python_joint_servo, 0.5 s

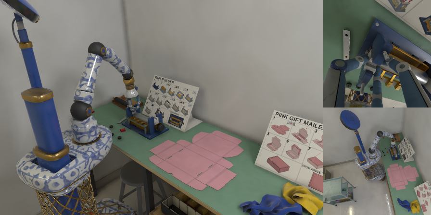R joints -7 31 -4 106 -3 43 111, 511 14 108, 0 -7 -100, -26 -96 7, 22, tips 0 -29 147, 13 7 149, -12 7 149. Torso joints 519. Base. Camera -823 -1084 915, 76 49 -43, 52 -85 -6
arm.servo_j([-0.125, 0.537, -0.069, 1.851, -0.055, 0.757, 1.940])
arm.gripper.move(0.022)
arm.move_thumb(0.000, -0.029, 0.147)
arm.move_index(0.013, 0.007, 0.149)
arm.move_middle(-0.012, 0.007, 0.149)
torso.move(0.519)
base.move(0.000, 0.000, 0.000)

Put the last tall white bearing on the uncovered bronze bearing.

arm.servo_j([-0.125, 0.539, -0.068, 1.852, -0.055, 0.753, 1.940])
arm.gripper.move(0.026)
arm.move_thumb(0.000, -0.030, 0.147)
arm.move_index(0.015, 0.008, 0.149)
arm.move_middle(-0.013, 0.008, 0.149)
